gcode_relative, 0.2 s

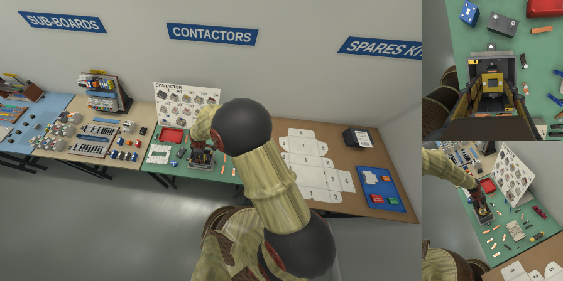R 324 429 65, 0 0 -100, 95 30 0, 52. Camera 33 226 929, 43 20 -88, 43 -90 0

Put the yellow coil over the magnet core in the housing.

G91 G1 X0.0 Y0.0 Z0.0 A0.0 B0.0 C0.0 S66.5
